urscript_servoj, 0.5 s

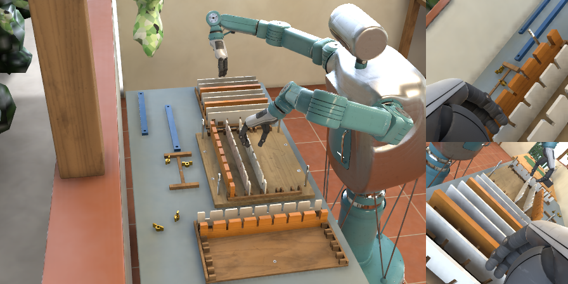R joints 98 66 -75 42 116 -108 -108, 481 -542 894, 0 0 -100, 0 100 0, 19, tips 15 30 124, 23 63 125, 6 64 126. L joints 133 22 -112 126 65 -71 100, 477 38 918, 4 3 -100, -98 18 -4, 27, tips 15 -26 125, 24 -68 125, 6 -68 125. Torso joints 186. Base. Camera 885 1473 1933, -15 -81 -56, -99 17 2
servoj([1.7017, 1.1514, -1.3074, 0.7362, 2.0328, -1.8808, -1.8775]) # right
rq_move(204) # right
set_thumb([0.015, 0.030, 0.124]) # right
set_index([0.023, 0.063, 0.125]) # right
set_middle([0.006, 0.064, 0.126]) # right
servoj([2.3182, 0.3776, -1.9576, 2.1972, 1.1333, -1.2330, 1.7503]) # left
rq_move(183) # left
set_thumb([0.015, -0.026, 0.125]) # left
set_index([0.024, -0.068, 0.125]) # left
set_middle([0.006, -0.068, 0.125]) # left
set_torso([0.186])
set_base([0.000, 0.000, 0.0000])

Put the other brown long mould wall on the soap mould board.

servoj([1.7008, 1.1510, -1.3076, 0.7362, 2.0325, -1.8796, -1.8778]) # right
set_index([0.023, 0.064, 0.125]) # right
set_middle([0.006, 0.064, 0.125]) # right
servoj([2.3734, 0.8374, -2.0673, 2.2555, 1.2345, -0.8684, 0.9949]) # left
rq_move(180) # left
set_thumb([0.015, -0.025, 0.125]) # left
set_index([0.024, -0.069, 0.125]) # left
